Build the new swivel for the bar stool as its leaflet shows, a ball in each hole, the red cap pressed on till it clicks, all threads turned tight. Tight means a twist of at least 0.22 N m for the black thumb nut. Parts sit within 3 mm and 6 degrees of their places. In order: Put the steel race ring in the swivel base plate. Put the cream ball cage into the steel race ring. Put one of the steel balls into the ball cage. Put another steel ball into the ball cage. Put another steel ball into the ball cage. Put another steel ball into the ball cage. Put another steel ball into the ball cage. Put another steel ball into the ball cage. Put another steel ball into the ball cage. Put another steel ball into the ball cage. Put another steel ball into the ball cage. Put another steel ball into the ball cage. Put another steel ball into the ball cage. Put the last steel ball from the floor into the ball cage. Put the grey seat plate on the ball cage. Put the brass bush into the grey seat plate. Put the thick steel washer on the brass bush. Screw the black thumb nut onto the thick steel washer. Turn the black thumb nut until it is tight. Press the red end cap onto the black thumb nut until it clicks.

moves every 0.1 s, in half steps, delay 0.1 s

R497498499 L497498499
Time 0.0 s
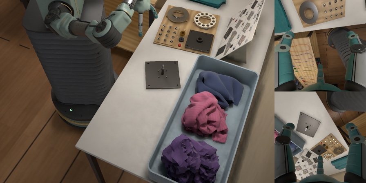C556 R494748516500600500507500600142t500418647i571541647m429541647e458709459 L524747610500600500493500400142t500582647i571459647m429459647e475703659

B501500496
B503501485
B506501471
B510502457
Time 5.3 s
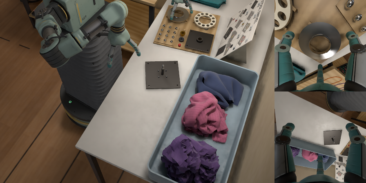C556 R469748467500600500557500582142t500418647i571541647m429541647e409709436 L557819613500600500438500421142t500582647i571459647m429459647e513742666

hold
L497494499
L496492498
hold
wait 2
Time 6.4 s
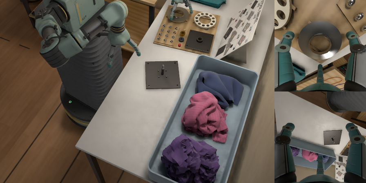C556 R469748467500600500557500582142t500418647i571541647m429541647e409709437 L556821614500600500438500421142t500582647i571459647m429459647e512743666

L497526499
L497514499
L497504499
hold
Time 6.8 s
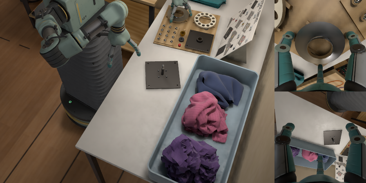C556 R469748467500600500557500582142t500418647i571541647m429541647e409709437 L556825614500600500438500421142t500582647i571459647m429459647e513744666

hold
Lt500496500i496502500m504502500
Lt500495500
Lt500495500i496502500m504502500
Lt500496500i496502500m504502500
Lt500497500i496502500m504502500
Lt500497500i501500500m504502500
Lt500495502i491505503m508505503
Lt500481504i473516504m525515504
Lt500468503i456526501m542525501
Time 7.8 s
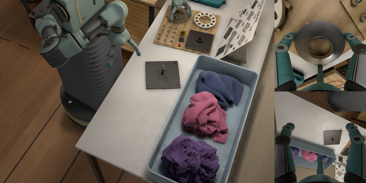C556 R469748467500600500557500582142t500418647i571541647m429541647e409709436 L556825614500600500438500421134t500575647i566462647m435462647e513744666

Lt500465502i453527498m546527498
L497494499
L496482498i454526498
L493464490
L487444463
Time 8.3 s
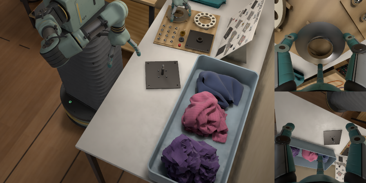C556 R470748467500600500557500582142t500418647i571541647m429541647e409709436 L556824614499600500438500421131t500574648i564463647m436463647e513744666

L481432433
L471432404e537472451
L467440387
L462452381
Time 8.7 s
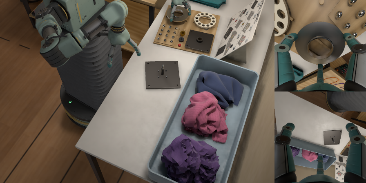C556 R469748467500600500557500582142t500418647i571541647m429541647e409709436 L553815602500600500438500421131t500574648i564463647m436463647e518740659

L463462378
L463468378
L461468376
L460468377
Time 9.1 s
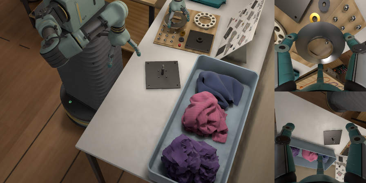C556 R470748467500600500557500582142t500418647i571541647m429541647e409709436 L547809581500600500438500421131t500574648i564463647m436463647e526737644

L459468376
L461468376
L461468376
L463468378
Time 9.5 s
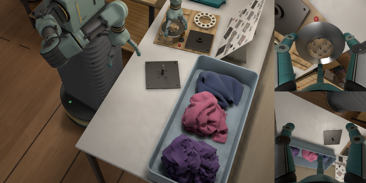C556 R470748467500600500557500582142t500418647i571541647m429541647e409709436 L541805559500600500438500421131t500574648i564463647m436463647e533734625

L460468377
L461468376
L460468377
L461470379m545528498
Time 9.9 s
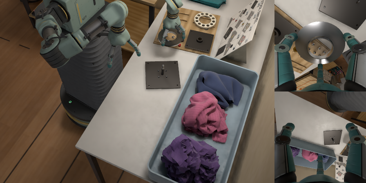C556 R470748467500600500557500582142t500418647i571541647m429541647e409709436 L535800537500600500438500421131t500574648i564463647m436463647e534732604

L461472379
L463480378
L463492378
L465516386
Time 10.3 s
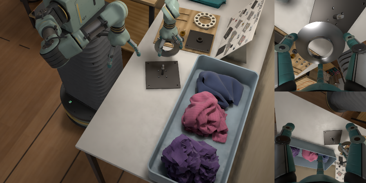C556 R469748467500600500557500582142t500418647i571541647m429541647e409709436 L528797515500600500438500421131t500574648i563463647m436464647e531731582

L467544399
L475574425
L484592452
L494590480
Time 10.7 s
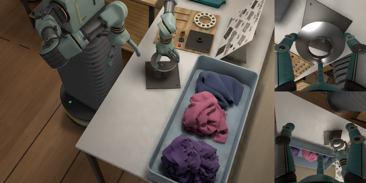C556 R469748466500600500557500582142t500418647i571541647m429541647e409709436 L523807497500600501438500421131t500574648i563463647m436464647e526739566

L498576497i456526498m546527498
L499554503
L498532504
L498512504
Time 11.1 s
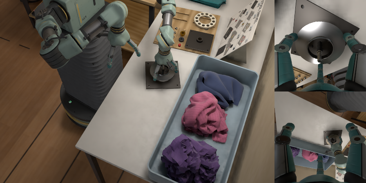C556 R469748467500600500557500582142t500418647i571541647m429541647e409709436 L523821496500600500438500421131t500574648i563464647m436464647e525747565

hold
L499496503
hold
hold
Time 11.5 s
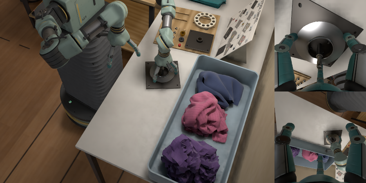C556 R469748466500600500557500582142t500418647i571541647m429541647e409709436 L523823496500600500438500421131t500574648i563464647m436464647e525748565

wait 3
L498490504
L499492506
L499492506
hold
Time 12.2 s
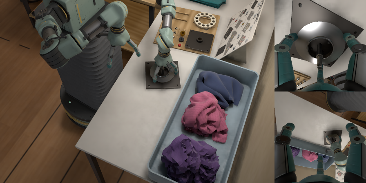C556 R469748466500600500557500582142t500418647i571541647m429541647e409709436 L523823496500600500438500421131t500574648i563464647m436464647e525748565

hold
hold
L499492506
L500494507
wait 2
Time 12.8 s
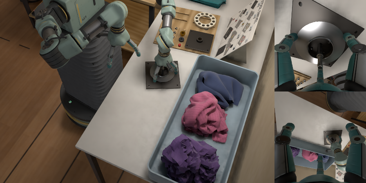C556 R469748466500600500557500582142t500418647i571541647m429541647e409709436 L523823496500600500438500421131t500574648i564464647m436464647e525748566

L498496504
L498498504
L498500504
L499502503
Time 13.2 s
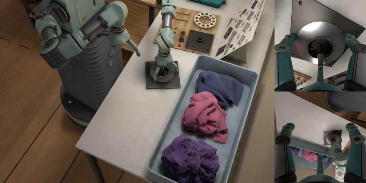C556 R469748466500600500557500582142t500418647i571541647m429541647e409709436 L523823497500600500438500421131t500574648i563464647m436464647e526748566

L499502503
L499504503
L499504503
L498504501
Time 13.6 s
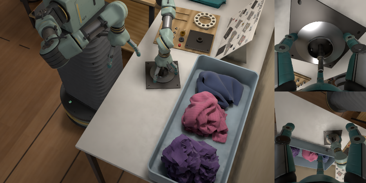C556 R469748466500600500557500582142t500418647i571541647m429541647e409709436 L523825497500600500438500421131t500574648i563464647m436464647e525749566

hold
hold
L498494504
hold
Li456527499m546528498
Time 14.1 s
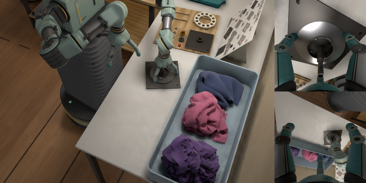C556 R469748466500600500557500582142t500418647i571541647m429541647e409709436 L523826497500600500438500421132t500575648i564464647m436464647e525750565

L499498503t500474503i467520502m535521502
L499496503t500491502i489507503m512507503
L499494503t500501500i501499500m499500500
L498480504t500502500i502499500m498499500
L499460506t500503500i502498500m497498500
L503430508500496500500t500503500i503498500m497498500
L509406516500492500500t500505500i504497500m496497500
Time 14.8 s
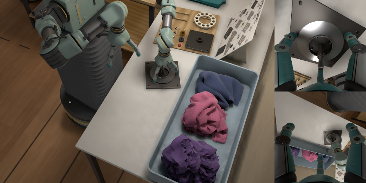C556 R469748466500600500557500582142t500418647i571541647m429541647e409709436 L523821497500600500439500421140t500579647i567462647m432462647e526746566

L519392531500486500500
L532394551500484500500i502499500
L550416573501484502500t500500499m499499500
L564440590501484502500
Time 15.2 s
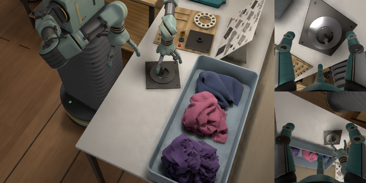C556 R469748466500600500557500582142t500418647i571541647m429541647e409709436 L528803504500600500446500416142t500582647i571460647m429459647e529735575

L572468601501484502500
L574488605500482500500i500499500
L575504606500482500500
L575510606500482500500
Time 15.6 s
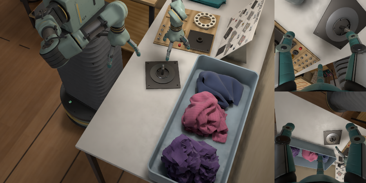C556 R469748467500600500557500582142t500418647i571541647m429541647e409709436 L541800522500600500455500411142t500582646i571459647m429459647e533732592

L575512606502484499500
L575514606502484499500
L575512606502484499500
L575512606500484500500
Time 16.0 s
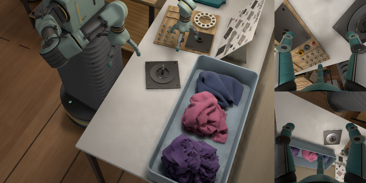C556 R469748467500600500557500582142t500418647i571541647m429541647e409709436 L555803540500600500464500407142t500582646i571459647m429459647e535733608

L574514605500484500500
L574514605500482500500
L574514605500482500500
L574514605502482499500
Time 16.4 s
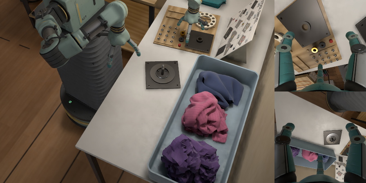C556 R469748467500600500557500582142t500418647i571541647m429541647e409709436 L569805559500600500474500403142t500582646i571459647m429459647e534735620

L574514605502484499500
L574514605502484499500
L574514605499484498500
L571516604499484498500
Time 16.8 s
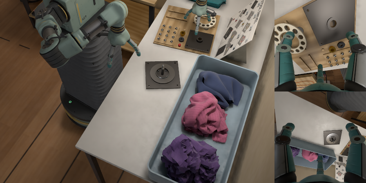C556 R469748467500600500557500582142t500418647i571541647m429541647e409709436 L582809577499600500484500401142t500582646i571459647m429459647e533738627

L570520602501484497500
L568526599502484499500
L556536583502486499500
L545542562502490499500
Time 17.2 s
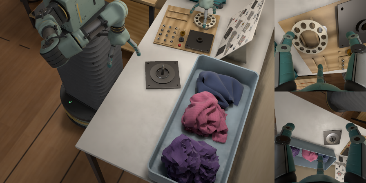C556 R469748467500600500557500582142t500418647i571541647m429541647e409709436 L595814595500600500494500400142t500582646i571459647m429459647e533742627

L524540535
L509532516
L498518504499498498500
hold
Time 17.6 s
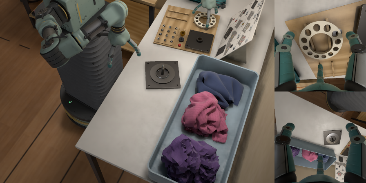C556 R470748467500600500557500582142t500418647i571541647m429541647e409709436 L598820599500600500496500400142t500582646i571459647m429459647e533746624

hold
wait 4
L495496496
hold
hold
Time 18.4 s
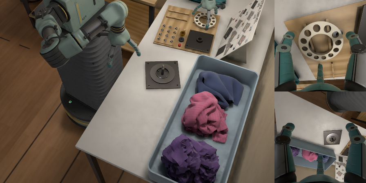C556 R469748467500600500557500582142t500418647i571541647m429541647e409709436 L598821599500600500497500400142t500582646i571459647m429459647e533747624

hold
L494506499
L493516497
L493520497
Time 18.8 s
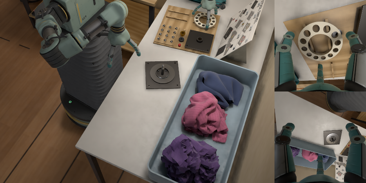C556 R469748467500600500557500582142t500418647i571541647m429541647e409709436 L598821599500600500497500400142t500582646i571459647m429459647e533747624

L496516498
L497510499
hold
hold
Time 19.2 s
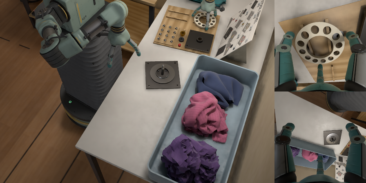C556 R470748467500600500557500582142t500418647i571541647m429541647e409709436 L598825598500600500497500400142t500582646i571459647m429459647e533749623

hold
Lt500495501i497503500m504502500
Lt500494501i496503500m505503500
Lt500495500
Lt500497499i497501499m503502499
Lt500498499i497502499m503502499
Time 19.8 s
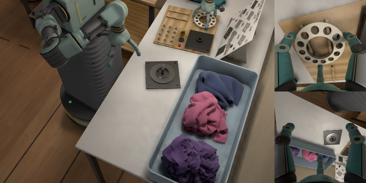C556 R470748467500600500557500582142t500418647i571541647m429541647e409709436 L598825598500600500496500400136t500576646i566462647m434462647e533749623

Lt500497500i497502500m503502500
Lt500499501i497502501m503502501
Lt500493503i489506504m511506504
Lt500487503i482510504m518510504
Lt500486503i480511504m520511504
L494492499
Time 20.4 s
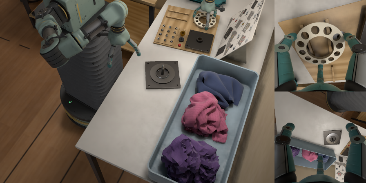C556 R469748467500600500557500582142t500418647i571541647m429541647e409709436 L598825598500600500496500400132t500574647i564463647m436463647e533749624

L493478497
L488460489
L471444464500502500500m518510503
L450438437500504500500
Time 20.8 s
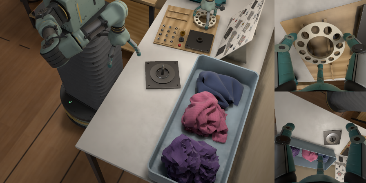C556 R470748467500600500557500582142t500418647i571541647m429541647e409709436 L596820596500600500496500400132t500574647i564463647m437464647e533746626

L431444414
L422454400503506501500
L418464394
L416468391500506500500
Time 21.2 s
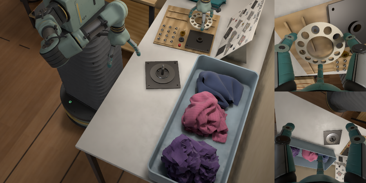C556 R469748467500600500557500582142t500418647i571541647m429541647e409709436 L584812580500600501493501400132t500574647i564463647m436464647e533740627

L414472389498506501500
L414472389498506501500
L416474391
L416474391500506500500
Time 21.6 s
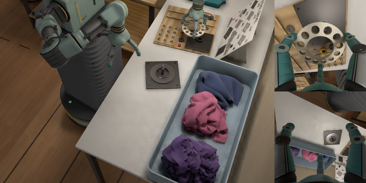C556 R469748467500600500557500582142t500418647i571541647m429541647e409709436 L570808560500600500490500401132t500574647i564463647m436464647e534737621

L417474389500506500500
L416474391500506500500
L416474391498506501500
L416474391498506501500
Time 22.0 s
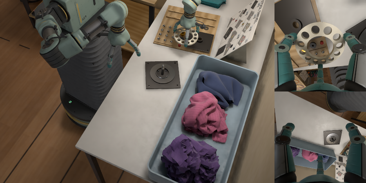C556 R469748467500600500557500582142t500418647i571541647m429541647e409709436 L555804541500600500487500401132t500574647i564463647m436464647e535735608

L416474391498506501500
L416474391500506500500
L416478391
L416482391500506500500
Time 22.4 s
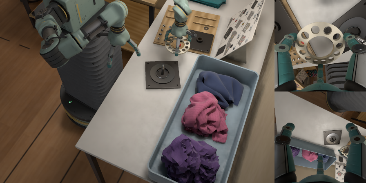C556 R469748467500600500557500582142t500418647i571541647m429541647e409709436 L541800521500600500483500401132t500574647i564463647m436464647e533733591

L417496392
L420516397498506501500
L429550410498506501500
L443578427
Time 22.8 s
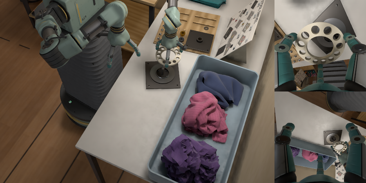C556 R469748466500600500557500582142t500418647i571541647m429541647e409709436 L527802503500600500480500402132t500574647i564463647m436464647e528735573

L464594454499504498500
L483592478
L492574496
L498550501
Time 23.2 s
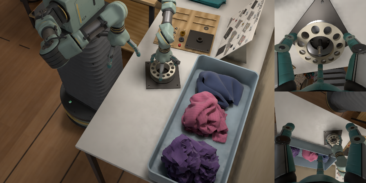C556 R469748466500600500557500582142t500418647i571541647m429541647e409709436 L523817496500600501478501402132t500574647i564463647m436464647e526743566

L497524502498500501500
hold
hold
Li482511503m518511503
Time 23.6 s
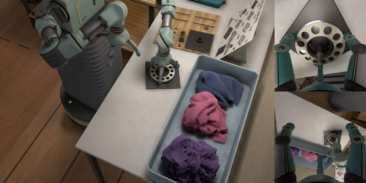C556 R469748466500600500557500582142t500418647i571541647m429541647e409709436 L522822496500600500478500402131t500575647i564464647m436464647e525748565

hold
hold
hold
L501498504
L503498505
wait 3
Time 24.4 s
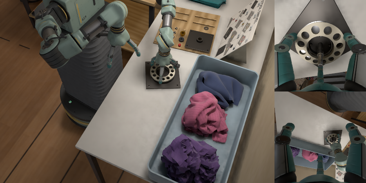C556 R469748466500600500557500582142t500418647i571541647m429541647e409709436 L523822496500600500478500402131t500575647i564464647m436464647e525748566

hold
L499498503
L501498504
L501502504
L499504503
L499506503
L499508503
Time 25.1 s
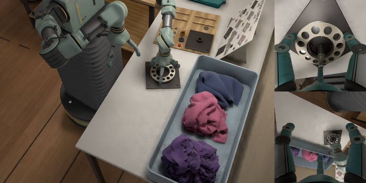C556 R469748466500600500557500582142t500418647i571541647m429541647e409709436 L523823497500600500478500402131t500575647i564464647m436464647e525748566

L498510504e498518497
L498510504
hold
hold
